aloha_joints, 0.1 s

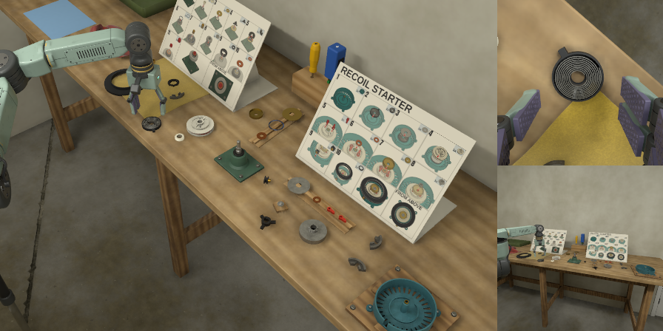R joints -82 99 83 90 81 97 111, 670 322 60, 0 0 -100, -87 50 0, 74. Torso joints 618. Base. Camera 519 -1032 1163, 23 66 -71, 95 -33 0
[-1.427, 1.730, 1.452, 1.571, 1.409, 1.686, 1.932, 0.61, 0.618, 0.000, 0.000, 0.000]

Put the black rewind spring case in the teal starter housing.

[-1.432, 1.707, 1.474, 1.604, 1.431, 1.660, 1.920, 0.61, 0.618, 0.000, 0.000, 0.000]
